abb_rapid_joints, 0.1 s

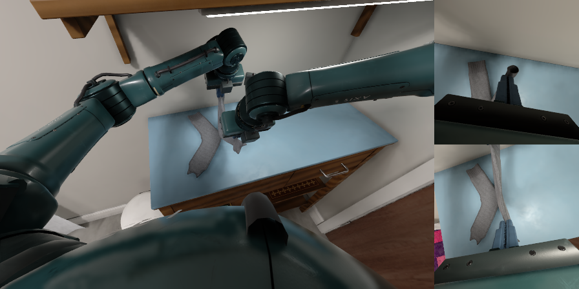R joints 107 17 -107 114 -109 65 -101, 432 30 278, 43 20 -88, 42 -91 0, 2. L joints 76 17 -68 77 45 -97 75, 618 115 279, 43 19 -88, 42 -91 1, 2. Torso joints 331. Base. Head 12 50. Camera 105 16 613, 63 14 -76, 21 -98 0
T_ROB_R: MoveAbsJ [106.9,16.7,-106.9,114.4,-109.0,65.0,-100.7], vmax, fine, tool0;
T_ROB_R: g_MoveTo 2.1;
T_ROB_L: MoveAbsJ [76.0,17.4,-68.3,77.1,44.7,-96.8,75.0], vmax, fine, tool0;
T_ROB_L: g_MoveTo 2.3;
Set_torso [331.2];
Set_base [0.0,0.0,0.0];
Set_head [12.1,49.8];

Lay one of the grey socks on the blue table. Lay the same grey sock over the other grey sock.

T_ROB_R: MoveAbsJ [106.5,10.7,-105.8,111.1,-108.7,68.4,-93.5], vmax, fine, tool0;
T_ROB_R: g_MoveTo 0.2;
T_ROB_L: MoveAbsJ [76.0,20.0,-68.5,78.8,46.5,-94.0,69.9], vmax, fine, tool0;
T_ROB_L: g_MoveTo 0.0;
Set_base [0.0,-0.1,0.0];
Set_head [12.0,49.8];
